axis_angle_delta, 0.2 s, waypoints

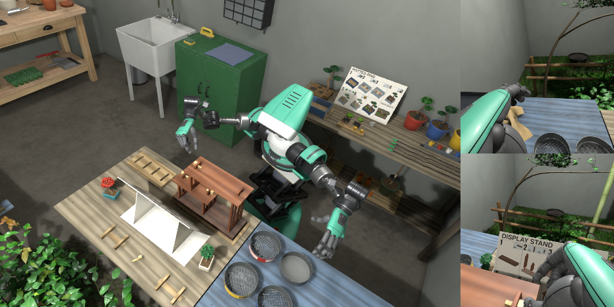R 647 -83 1190, -1 57 -82, 97 21 13, 13, tips 15 27 124, 15 66 126, 7 43 74, -10 40 66, -21 39 60. L 550 534 1200, 44 -34 -83, -75 -64 -14, 96, tips 15 31 112, 21 -124 112, 4 -124 114, -12 -125 109, -29 -121 88. Base. Camera 1185 728 2112, -50 -52 -69, -78 63 9

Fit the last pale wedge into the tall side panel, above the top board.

right position: 0.0 -0.1 0.0; rotation: 0.98 0.14 -0.13 0.1; gripper: 1.3; thumb: 0.0 0.0 0.0; index: 0.0 0.0 0.0; middle: 0.0 0.0 0.0; ring: 0.0 0.0 0.0; little: 0.0 0.0 0.0
left position: 0.0 -0.1 0.0; thumb: 0.0 0.0 0.0; index: 0.0 0.0 0.0; middle: 0.0 0.0 0.0; ring: 0.0 0.0 0.0; little: -0.1 0.0 0.0
base: 0.3 -0.8 0.3
